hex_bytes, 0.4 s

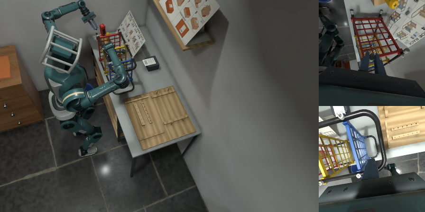R -119 1476 1195, 24 97 9, 40 -2 -91, 0. L -341 1515 1605, 56 72 -41, 83 -44 35, 15. Base. Camera 1854, 12 86 50, 99 -14 0

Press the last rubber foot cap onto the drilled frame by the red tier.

7DA70995F8207FD7FDFF577D77C89085A689759E49800800800
